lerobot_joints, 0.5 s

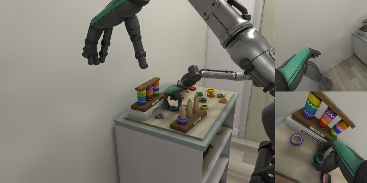R joints 38 33 -44 97 18 -74 50, 559 -163 28, 0 0 -100, 99 -12 0, 44, tips 15 17 124, 24 76 125, 6 76 125, -10 40 66, -21 39 60. L joints 11 87 36 108 89 -95 16, 405 437 422, 0 0 -100, -100 0 0, 96, tips 15 12 123, 21 -106 124, 4 -106 125, -13 -107 122, -28 -104 102. Torso joints 276. Base. Camera 105 811 532, 53 -77 -36, -83 -55 -5
{"right_j1.pos": 38.2, "right_j2.pos": 33.5, "right_j3.pos": -44.4, "right_j4.pos": 97.3, "right_j5.pos": 18.4, "right_j6.pos": -73.9, "right_j7.pos": 49.9, "right_grip.pos": 46, "right_thumb_x.pos": 15.1, "right_thumb_y.pos": 16.6, "right_thumb_z.pos": 124.2, "right_index_x.pos": 24.1, "right_index_y.pos": 75.5, "right_index_z.pos": 125.3, "right_middle_x.pos": 6.2, "right_middle_y.pos": 75.6, "right_middle_z.pos": 125.0, "right_ring_x.pos": -9.9, "right_ring_y.pos": 40.0, "right_ring_z.pos": 66.3, "right_little_x.pos": -21.4, "right_little_y.pos": 38.8, "right_little_z.pos": 59.9, "left_j1.pos": 10.8, "left_j2.pos": 87.0, "left_j3.pos": 35.9, "left_j4.pos": 107.7, "left_j5.pos": 89.0, "left_j6.pos": -94.9, "left_j7.pos": 16.0, "left_grip.pos": 100, "left_thumb_x.pos": 15.1, "left_thumb_y.pos": 12.0, "left_thumb_z.pos": 123.1, "left_index_x.pos": 21.1, "left_index_y.pos": -105.7, "left_index_z.pos": 124.2, "left_middle_x.pos": 4.0, "left_middle_y.pos": -106.2, "left_middle_z.pos": 125.3, "left_ring_x.pos": -12.5, "left_ring_y.pos": -106.9, "left_ring_z.pos": 121.5, "left_little_x.pos": -28.1, "left_little_y.pos": -104.4, "left_little_z.pos": 102.2, "t1.pos": 276.2, "forward.pos": 0.0, "left.pos": 0.0, "turn_left.pos": 0.0}

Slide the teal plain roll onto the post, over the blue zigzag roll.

{"right_j1.pos": 38.2, "right_j2.pos": 33.5, "right_j3.pos": -44.4, "right_j4.pos": 97.3, "right_j5.pos": 18.4, "right_j6.pos": -73.9, "right_j7.pos": 49.9, "right_grip.pos": 24, "right_thumb_x.pos": 15.0, "right_thumb_y.pos": 21.9, "right_thumb_z.pos": 123.8, "right_index_x.pos": 24.1, "right_index_y.pos": 68.9, "right_index_z.pos": 125.3, "right_middle_x.pos": 6.2, "right_middle_y.pos": 71.3, "right_middle_z.pos": 125.0, "right_ring_x.pos": -9.7, "right_ring_y.pos": 40.4, "right_ring_z.pos": 66.4, "right_little_x.pos": -21.2, "right_little_y.pos": 38.7, "right_little_z.pos": 59.9, "left_j1.pos": 10.8, "left_j2.pos": 87.0, "left_j3.pos": 35.9, "left_j4.pos": 107.7, "left_j5.pos": 89.0, "left_j6.pos": -94.9, "left_j7.pos": 16.0, "left_grip.pos": 100, "left_thumb_x.pos": 15.1, "left_thumb_y.pos": 12.0, "left_thumb_z.pos": 123.1, "left_index_x.pos": 21.1, "left_index_y.pos": -105.7, "left_index_z.pos": 124.2, "left_middle_x.pos": 4.0, "left_middle_y.pos": -106.2, "left_middle_z.pos": 125.3, "left_ring_x.pos": -12.5, "left_ring_y.pos": -106.9, "left_ring_z.pos": 121.5, "left_little_x.pos": -28.1, "left_little_y.pos": -104.4, "left_little_z.pos": 102.2, "t1.pos": 276.2, "forward.pos": 0.0, "left.pos": 0.0, "turn_left.pos": 0.0}
